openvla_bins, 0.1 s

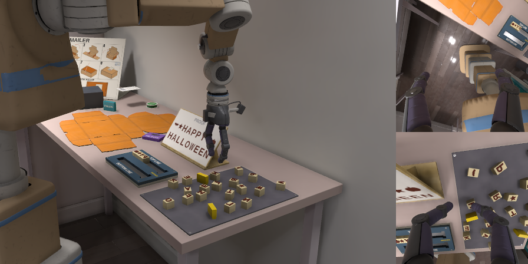R 50 64 1228, -1 95 32, 44 29 -85, 35, tips 0 -26 146, 0 26 146. L -520 -275 1251, -1 95 32, 90 15 -41, 126, tips 0 75 146, 0 -74 147. Base. Camera 515, 1 -95 -32

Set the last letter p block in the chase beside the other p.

147 133 122 128 97 117 71 128 128 128 128 128 128 128 128 128 128 128 128 255 128 128 128 128 128 128 128 128 128
